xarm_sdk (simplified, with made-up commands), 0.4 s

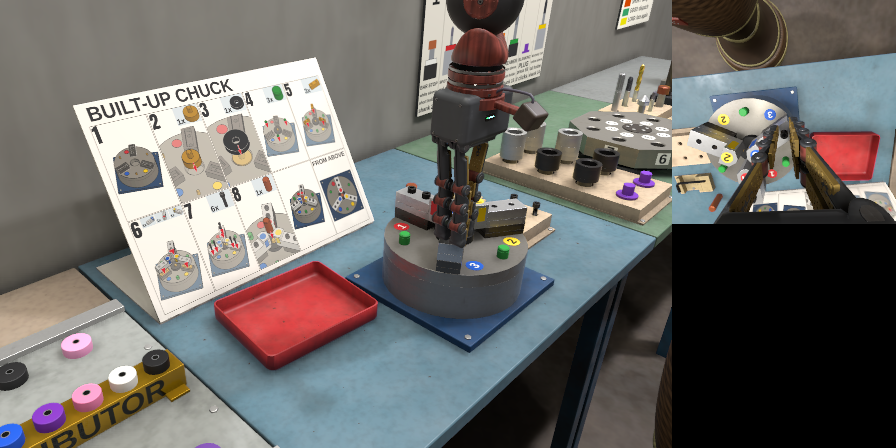R 388 291 152, 0 0 -100, -16 99 0, 17. Camera -93 780 507, 75 -47 -47, -53 -85 1
arm.set_servo_cartesian([388.4, 290.6, 152.4, -179.9, -0.2, -171.0])
arm.set_gripper_position(111)

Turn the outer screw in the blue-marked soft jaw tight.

arm.set_servo_cartesian([390.5, 286.9, 151.6, -180.5, -0.3, -124.5])
arm.set_gripper_position(60)
